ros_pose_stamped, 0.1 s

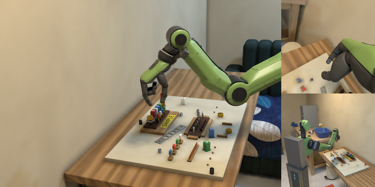R 661 -164 1049, -12 1 -99, 99 -4 -12, 14, tips 15 26 124, 15 68 126, 6 43 75, -10 40 66. Base. Camera 892 950 1491, -15 -93 -34, -98 18 -5
pose: {position: {x: 0.6607, y: -0.1643, z: 1.0485}, orientation: {x: -0.721, y: -0.690, z: 0.038, w: 0.045}}
gripper: {position: 0.0141}
thumb: {thumb_x: 0.0152, thumb_y: 0.0264, thumb_z: 0.1242}
index: {index_x: 0.0154, index_y: 0.0675, index_z: 0.1257}
middle: {middle_x: 0.0063, middle_y: 0.0435, middle_z: 0.0747}
ring: {ring_x: -0.0100, ring_y: 0.0400, ring_z: 0.0659}
base: {forward: 0.0000, left: 0.0000, turn_left: 0.000}

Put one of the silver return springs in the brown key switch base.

pose: {position: {x: 0.6578, y: -0.1728, z: 0.9985}, orientation: {x: -0.731, y: -0.682, z: 0.019, w: 0.027}}
gripper: {position: 0.0143}
thumb: {thumb_x: 0.0153, thumb_y: 0.0262, thumb_z: 0.1243}
index: {index_x: 0.0153, index_y: 0.0679, index_z: 0.1257}
middle: {middle_x: 0.0062, middle_y: 0.0434, middle_z: 0.0748}
ring: {ring_x: -0.0101, ring_y: 0.0400, ring_z: 0.0658}
base: {forward: -0.0002, left: 0.0000, turn_left: 0.000}
